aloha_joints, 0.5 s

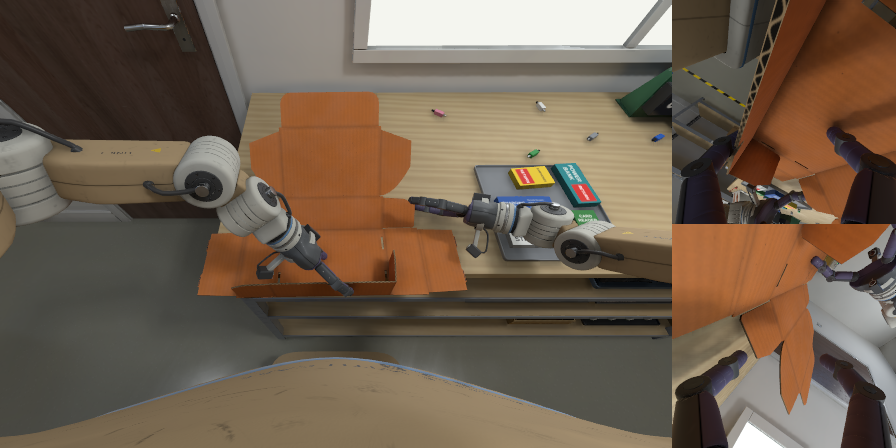R joints 54 47 -108 71 26 41 35, 448 -177 889, 34 92 -19, -43 33 84, 84, tips 0 -51 146, 0 50 147. L joints 72 19 -99 101 -49 -9 17, 306 1 858, -7 -51 -86, 82 46 -34, 93, tips 0 58 145, 0 -52 146. Torso joints 545. Base. Head 0 58. Camera 87 -3 1400, 52 0 -85, 0 -100 0
[1.260, 0.339, -1.722, 1.760, -0.849, -0.150, 0.297, 0.74, 0.000, 0.058, 0.145, 0.000, -0.052, 0.146, 0.943, 0.813, -1.888, 1.240, 0.455, 0.721, 0.602, 0.67, 0.000, -0.051, 0.146, 0.000, 0.050, 0.147, 0.545, 0.000, 0.000, 0.000, 0.001, 1.019]

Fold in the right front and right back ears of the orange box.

[1.226, 0.343, -1.726, 1.715, -0.840, -0.093, 0.293, 0.71, 0.000, 0.056, 0.146, 0.000, -0.050, 0.146, 1.007, 0.881, -1.940, 1.556, 0.364, 0.530, 0.564, 0.67, 0.000, -0.051, 0.146, 0.000, 0.050, 0.147, 0.545, 0.000, 0.000, 0.000, 0.001, 1.019]
